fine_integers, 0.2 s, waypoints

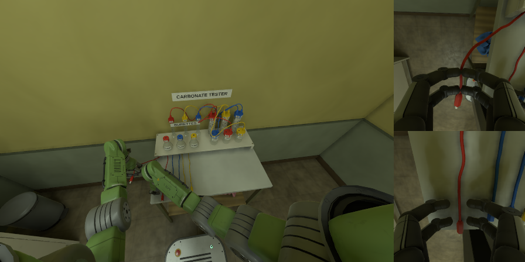R 422 157 9, 0 0 -100, 0 -100 0, 27, tips 19 -23 131, 18 20 131, -18 20 131, -18 -20 131. L 522 320 79, 0 0 -100, 0 -100 0, 0, tips 18 10 132, 18 -5 132, -18 -6 132, -18 10 132. Base. Camera 113 -9 831, 68 -9 -73, -13 -99 0
42232,15683,881,31411,35,14,2678,1857,-2264,13050,1842,2014,13055,-1842,2022,13068,-1842,-2037,13056,52238,32015,7853,-31397,-32,-22,0,1832,1020,13212,1842,-520,13228,-1842,-558,13165,-1842,1010,13183,0,0,0

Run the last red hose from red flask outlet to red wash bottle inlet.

42222,15681,-243,31437,42,55,1965,1857,-1914,13050,1842,1515,13054,-1842,1524,13068,-1842,-1539,13056,52251,32027,7845,-31399,-37,-24,0,1834,192,12704,1842,640,12523,-1842,557,12551,-1842,-135,12573,1,-17,2
